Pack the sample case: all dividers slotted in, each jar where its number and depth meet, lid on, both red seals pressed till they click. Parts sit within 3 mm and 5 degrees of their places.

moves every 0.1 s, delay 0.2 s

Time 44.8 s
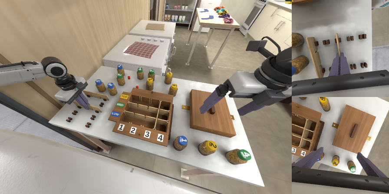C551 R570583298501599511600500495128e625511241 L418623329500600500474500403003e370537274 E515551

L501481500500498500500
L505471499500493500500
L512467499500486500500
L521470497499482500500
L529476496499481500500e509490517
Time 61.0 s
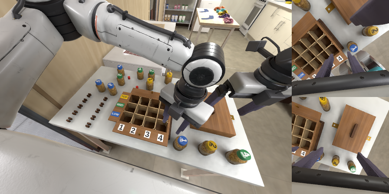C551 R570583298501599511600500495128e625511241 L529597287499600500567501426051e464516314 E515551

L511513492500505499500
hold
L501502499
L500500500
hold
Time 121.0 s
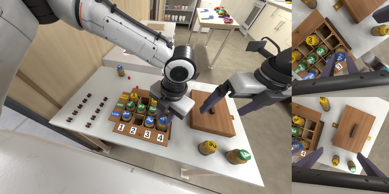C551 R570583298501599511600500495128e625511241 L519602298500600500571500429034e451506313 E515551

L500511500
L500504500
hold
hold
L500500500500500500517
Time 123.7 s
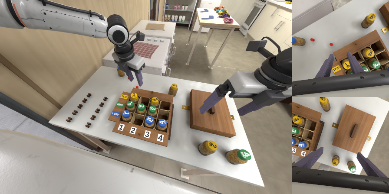C551 R570583298501599511600500495128e625511241 L485594356513596524583502444051e410510309 E515551

L473502545505496497500
L474501545506496497500
L474502546506496497500
L473503546506496497500e497511502
L473504545505496497500e500510503
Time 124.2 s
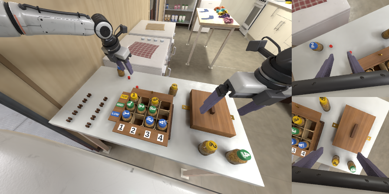C551 R570583298501599511600500495128e625511241 L470595381518593533587501450051e404517308 E515551

L473505544505495496500e502511504
L474508544506495496500
L478511538505496497500
L485513526504498498500
L493510514503499499500
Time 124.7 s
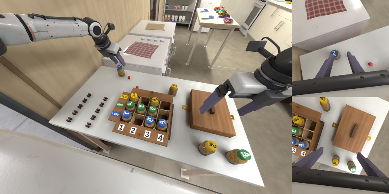C551 R570583298501599511600500495128e625511241 L457599402520588542590500457051e405523310 E515551

L498505506
L500500502501499500500
hold
hold
L500510499
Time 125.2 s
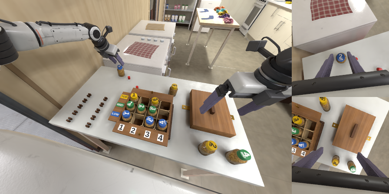C551 R570583298501599511600500495128e625511241 L454602408521587545591500458051e407527312 E515551

L500519499500501500500
L499520500
L500513501
L500507499
hold
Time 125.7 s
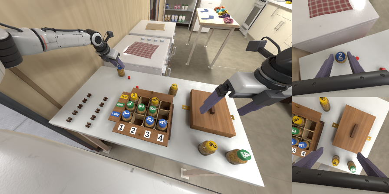C551 R570583298501599511600500495128e625511241 L454609407521587545591500458051e407530312 E515551

L500501500
hold
L500500500500500500480
hold
hold
hold
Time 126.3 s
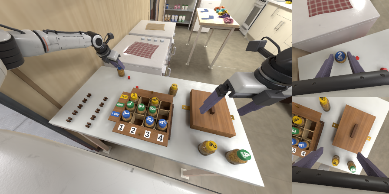C551 R570583298501599511600500495128e625511241 L454610407521587545591500458051e407531312 E515551

hold
hold
L501498499
L502489496500502500496
L504478490501506500500
L510472476500512500500e481485487
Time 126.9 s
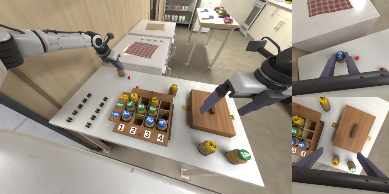C551 R570583298501599511600500495128e625511241 L454609407521587545590500457034e406530312 E515551

L516471462500516500500e476483483
L518473454500518500500e474487481
L519476451499519500500e476492481
L520478450499520500500e479495482
L520479449499520500500e481497483
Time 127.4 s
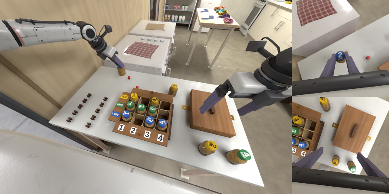C551 R570583298501599511600500495128e625512241 L460597392530586540579501439034e396524305 E515551

L520481448499519500500e484497485
L521482448499519499500e486497486
L521484448500520499500e489498488
L520485447499520500500
L520486446499519500500
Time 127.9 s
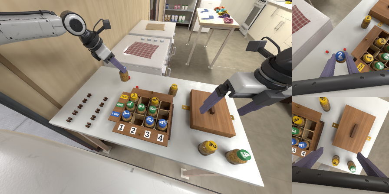C551 R570583298501599511600500495128e625511241 L470586365542586527553501415034e387522296 E515551

L520488446499519500500
L520491445500520500500
L519494445500520500500e498497497
L519498445499519500500e501496500
L519503446499519500500e503497503
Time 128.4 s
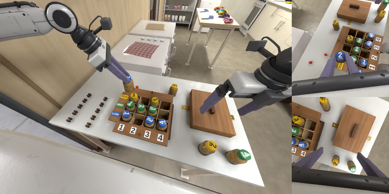C551 R570583298501599511600500495128e625511241 L482578333549587509515501401034e383521292 E515551

L518514451499519500500e505501507
L515522457499518499500e508504509
L509526471499515499500e506505508
L504525486500510500500e504506507
L501515495500505500500
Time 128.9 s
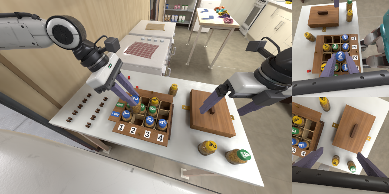C551 R570583298501599511600500495128e625511241 L491585307549587491481500402034e385522295 E515551

L500505499500502500500
hold
hold
L500505501
L500510501
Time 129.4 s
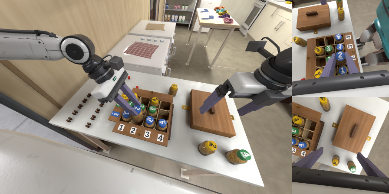C551 R570583298501599511600500495128e625511241 L492590305548587487474500403034e386523296 E515551

L499514500
L499516500
L500517500
L500519500
L500521500
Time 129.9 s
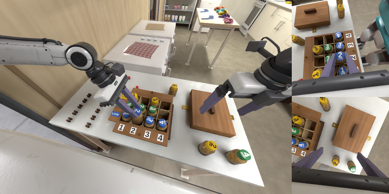C551 R570583298501599511600500495128e625511241 L491597305549586487474500403034e387526297 E515551

L500521500
L500516500
L500510500
L500505500
hold
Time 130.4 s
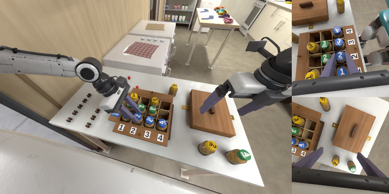C551 R570583298501599511600500495128e625511241 L492607305548586487474500403034e388529299 E515551

hold
R496495510500500500460 L500500500500500500517
R490491521500500500460 L500498500500499500500
R484495534501500500460 L499488501499497501500e499492498
R480502544 L498477501499495502500e498487496
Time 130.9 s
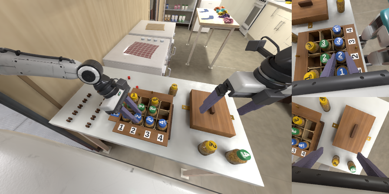C551 R569583300501599511600500495128e624511242 L492608305548587487474500403034e388530299 E515551

R478508549502501500460 L497471502498490503500e497485494
R478512549503501500460 L494469504498485504500
R478514549503501500463 L489470507498482505500
R478516549e467508534 L484472509497482506500
R479518548502500500500 L479476512497483506500
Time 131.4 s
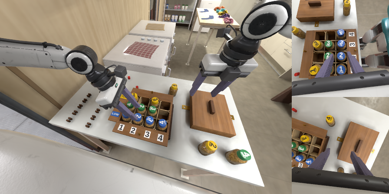C551 R557585325501599512600500493056e607511265 L489594307546589494493497400051e385522295 E515551

R479520547503501500500 L475480513497483506500
R480523546503501500500 L473484514497483505500
R481525543503501500500 L471488515498483505500
R486525532 L469493516498482506500
R492521520 L468496516497482506500
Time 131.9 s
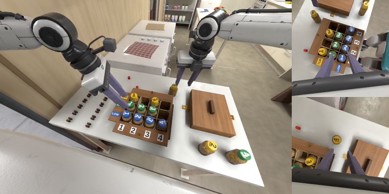C551 R547594348501599514600500492051e591518279 L478584313538593502523493403051e381520289 E515551

R497512509502500500500 L468498516497483506500e493501490
R499504503 L468499516498483506500
L468500516498483506500
L468501515497482506500
L468501516498482506500
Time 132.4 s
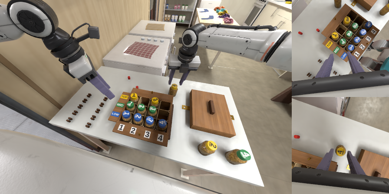C551 R543603358501599517600500492051e582525284 L461581321526596509554493416051e376522283 E515551

L467501516498483506500
L467502515498483506500
L468503515498483506500
L472503513498485505500
L478504510498487504500
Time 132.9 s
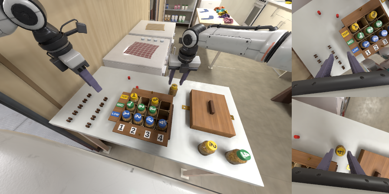C551 R543603358501599517600500492051e583525284 L443582330513599510579496439051e374525280 E515551

L487503506499492503500
hold
L500500500
hold
R500502500
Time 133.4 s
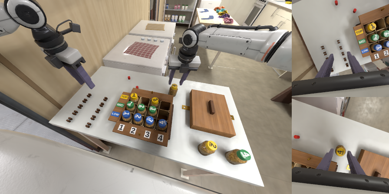C551 R543603358501599517600500492051e583525284 L433583334505599509589500455051e373526279 E515551

R501510500
R502518500e499505501
R501519500501500500500 Le500497499
R500514500
R500508499
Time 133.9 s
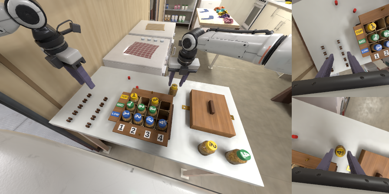C551 R543607358501599517600500492051e582526284 L433583334505599509589500455051e373526280 E515551

hold
hold
hold
R500500500500500500479
hold
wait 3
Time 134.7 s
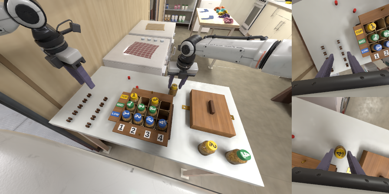C551 R543611358501598518600500492051e583528284 L433583334505599509589500455051e373525279 E515551

hold
R500494500
R500483500
R498469498
R496459493
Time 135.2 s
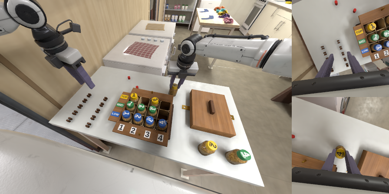C551 R543608358501598518600500492034e583526284 L433583334505599509589500455051e373525279 E515551

R493459486
R488468477e506476492
R483480469e507478491
R479492461e507483492
R476499457499500500500
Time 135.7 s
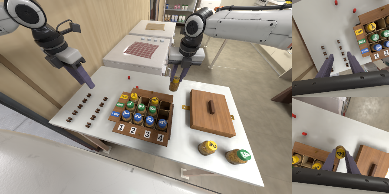C551 R538590348501598518600500492034e587514280 L433583334505599509589500455051e373525279 E515551

R476501457
R479503463
R485504473
R491504484
R496502493
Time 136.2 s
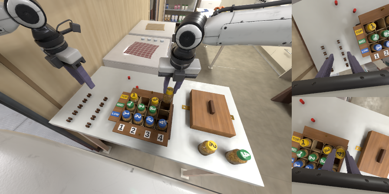C551 R527591329502598518600500492034e589510277 L433583334505599509589500455051e373525279 E515551

Re498498500
hold
hold
R501506500501500500500
R501512500
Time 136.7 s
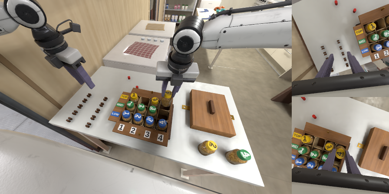C551 R526591326502598517600500492034e588509277 L433583334505599509589500455051e373525279 E515551

R500515499501500500500
R500515500
R500517500
R500520500
R500521500e497507504
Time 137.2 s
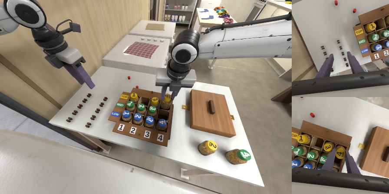C551 R526598326502598519600500492034e589512278 L433583334505599509589500455051e373525279 E515551

R500520500
R500516500
R500511500
hold
R500501500
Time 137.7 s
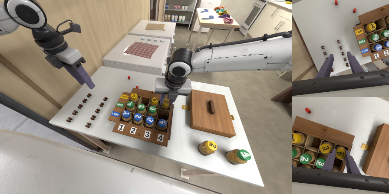C551 R526609326502598519600500492034e587517280 L433583334505599509589500455051e373525279 E515551

hold
hold
R500501500500500500517
hold
hold
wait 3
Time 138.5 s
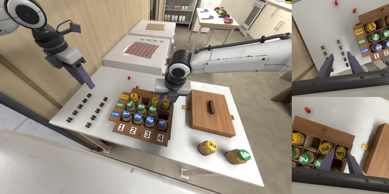C551 R526609326502598519600500492051e587517280 L433583334505599509589500455051e373525279 E515551

R501494499
R502485497
R509480489498500500500
R519482475497500500500
R528488465496500500500e530488478
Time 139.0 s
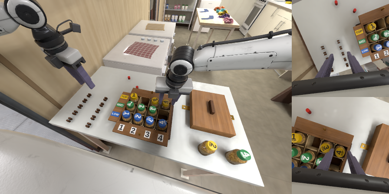C551 R528604324502598518600500492051e590515278 L433583334505599509589500455051e373525279 E515551

R531492459495500501500e534490474
R533495457495500501500e535494471
R534498456495501500500
R534500456495501500500
R534500456494500500500
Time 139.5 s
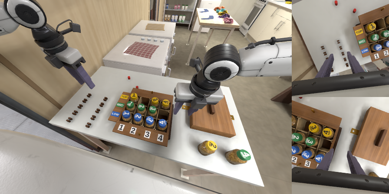C551 R542600305500599512600501492051e605510267 L433583334505599509589500455051e373525279 E515551

R534501456494500500500
R534503456495500499500e530508458
R529506462495500499500e524509463
R521510473496500500500e515509474
R512510485497500500500
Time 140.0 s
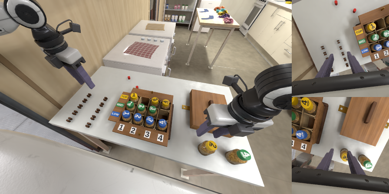C551 R560600282500600504600500491051e623513246 L433583334505599509589500455051e373525279 E515551

R505506493
hold
hold
hold
R501509501
R501518500
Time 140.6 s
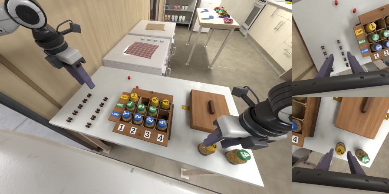C551 R565604276500600500600500491051e627516239 L433583334505599509589500455051e373525279 E515551

R500519500500499500500
R500514500
R500508500
hold
hold
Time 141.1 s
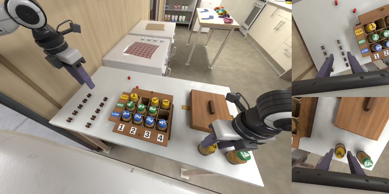C551 R565611276500600500600500492051e627520241 L433583334505599509589500455051e373525279 E515551

hold
R500499500500500500480
hold
R500500500
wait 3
R498494501
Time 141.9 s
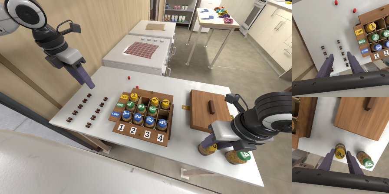C551 R565611276500600500600500492034e627520241 L433583334505599509589500455051e373525279 E515551

R495483503500500500496
R488474511
R477470521e481478524
R469470528e473476533
R465473531e468479535
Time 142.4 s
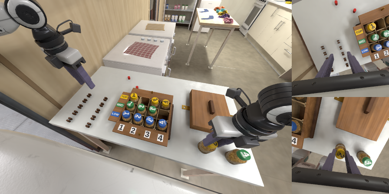C551 R562605278500600500600500492034e625517243 L433583334505599509589500455051e373525279 E515551

R463475531
R463477532
R463479532
R462481533
R461482534e460492526
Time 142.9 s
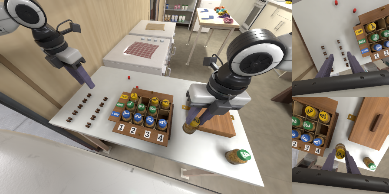C551 R544590294501600499600499492034e609506261 L433583334504599510589500455051e373525279 E515551

R461484534e458494524
R461486534e458498522
R461490534e456501520
R460494535
R460498536
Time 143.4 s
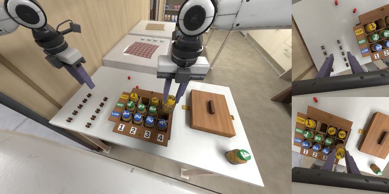C551 R523581312501600499600499492034e587503275 L433583334504599510589500455051e373525279 E515551

R462507534
R467519530
R476527523
R488528513e482516506
R496520506
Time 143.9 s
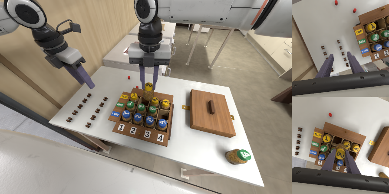C551 R500585331500600499600499492034e558513286 L433583334505599510589500455051e374525279 E515551

R500509502
hold
hold
hold
R500505500
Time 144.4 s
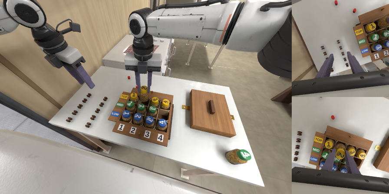C551 R498592333500600500600500492034e556515286 L433583334505599509589500455051e373525279 E515551

R500511499501501500500
R500514499
R501515500
R500518500
R500520501
R500521500
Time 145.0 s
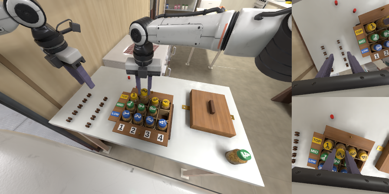C551 R498598333500600501600500491034e557519287 L433583334505599509589500455051e373525279 E515551

R500520500e498508502
R500516500e498505501
R500510500
R500505500
hold
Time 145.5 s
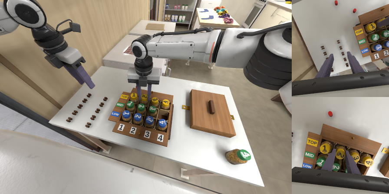C551 R498608333500600501600500491034e556523288 L433583334505599509589500455051e373525279 E515551

hold
R500501500500500500517
hold
hold
R500500500
R501493499
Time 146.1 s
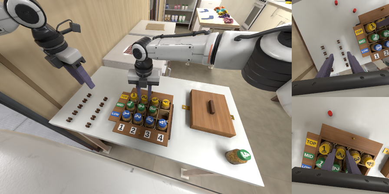C551 R498609333500600501600500491046e556524288 L433583334505599509589500455051e373525279 E515551

R501481499
R508472495
R520469487
R531473478e538473490
R538480473e544475486
